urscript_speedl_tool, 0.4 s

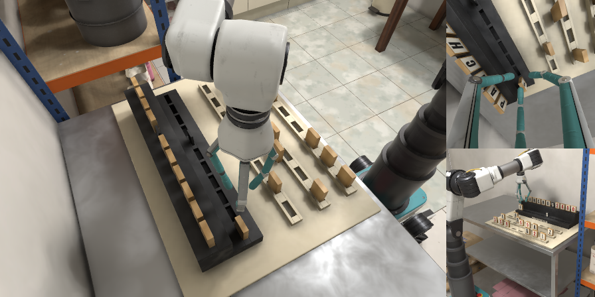R 9 505 261, -5 100 -6, 85 1 -53, 36, tips 0 -23 199, 24 14 200, -20 11 200. Base. Camera 1457, -4 81 58, 100 5 0

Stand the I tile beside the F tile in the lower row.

speedl(in_tool([0.216, -0.112, 0.001, 0.01, 0.02, 0.02]), a=5)
rq_move(204)
set_thumb([0.000, 0.000, 0.000])
set_index([-0.005, -0.001, 0.000])
set_middle([0.000, 0.000, 0.000])
set_base([0.000, 0.000, 0.000])
